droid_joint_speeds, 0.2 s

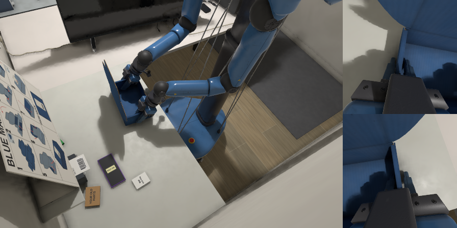R joints -22 -5 93 -18 -61 25, 497 -115 825, 54 -8 -84, 0 -99 10, 23. L joints -20 -5 94 -12 -59 23, 496 109 824, 52 0 -85, 0 -100 0, 27. Torso joints 759. Base. Camera 704 676 1877, -31 -43 -85, -90 43 11

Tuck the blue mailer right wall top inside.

[0.01, 0.00, 0.00, 0.01, 0.02, 0.00, 0.70, 0.00, 0.00, 0.00, 0.00, 0.00, 0.00, 0.72, 0.000, 0.000, 0.000, 0.00]
